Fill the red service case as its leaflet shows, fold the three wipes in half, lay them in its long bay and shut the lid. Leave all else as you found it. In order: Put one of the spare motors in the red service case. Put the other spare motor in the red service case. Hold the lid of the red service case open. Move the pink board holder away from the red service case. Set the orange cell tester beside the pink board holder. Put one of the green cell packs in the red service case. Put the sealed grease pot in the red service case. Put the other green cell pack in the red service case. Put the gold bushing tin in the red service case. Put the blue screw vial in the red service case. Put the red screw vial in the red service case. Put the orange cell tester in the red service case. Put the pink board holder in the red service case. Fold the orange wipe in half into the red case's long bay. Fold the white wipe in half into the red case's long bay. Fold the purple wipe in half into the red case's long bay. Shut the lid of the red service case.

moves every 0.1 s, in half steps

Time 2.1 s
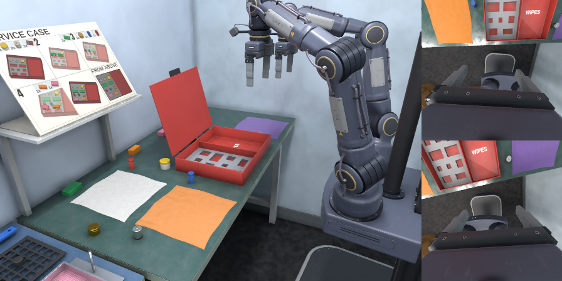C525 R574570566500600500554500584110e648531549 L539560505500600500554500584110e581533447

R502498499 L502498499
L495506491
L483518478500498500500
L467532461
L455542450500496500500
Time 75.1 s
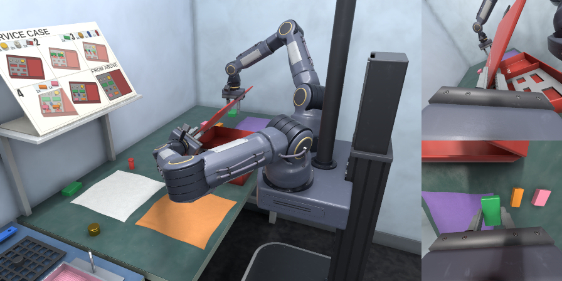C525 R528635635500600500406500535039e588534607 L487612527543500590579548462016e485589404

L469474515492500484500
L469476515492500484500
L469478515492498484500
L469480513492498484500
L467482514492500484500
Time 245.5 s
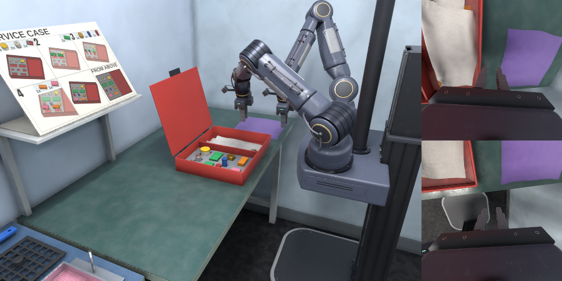C525 R583632585509598519541479588020e617516606 L539632606508598519542480589020e540543523

hold
hold
hold
R503500512498494501505 L498500501500494500505
R508502527498488501510 L498502505500488500509
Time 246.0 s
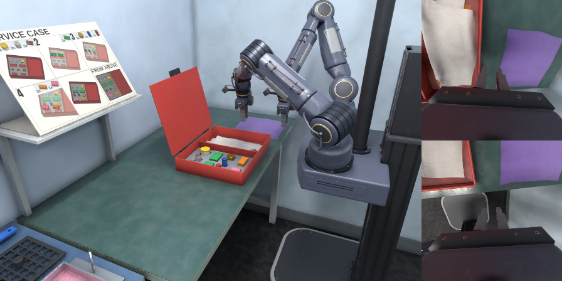C525 R584633587508598519539480590020e618516607 L539633607508598519539480590020e540543524

R513504540496480502500 L500502509498482501500
R511504550496476502514 L498504510496476502512
R511506561496472502500 L496504511496470500500
R512506567496468502504 L497504512496468500505
R512506567496466500500 L500506513495468503500
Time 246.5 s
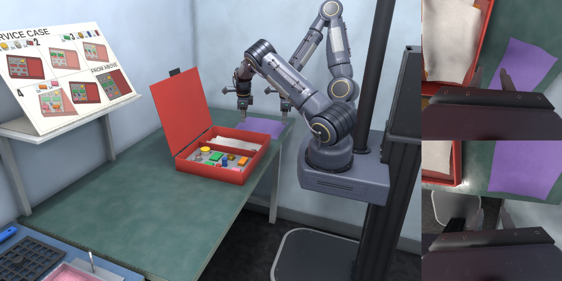C525 R587634602503599516516484597038e629515609 L538634610503599516516483597038e544544529

R510504566496466500504 L502506513495466503504
R506504568496466502500 L503506512496466500500
R504506569496466502504 L503506512496466500504
R503506567497468499500 L508506512496468500500
R502506570497466499504 L508506512496468500504
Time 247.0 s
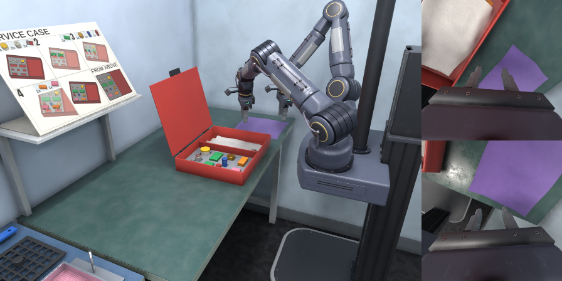C525 R588636621498599512486488598050e636516612 L539636614498599512486488598050e550545535

R500504569496466500500 L510506511496468500500
R500504569495466498500 L512506512496466500500
R496506566496466495500 L515506513495466498500
R494506567497466495500 L515506513496466497500
R493506565499466494500 L515506513497468499500
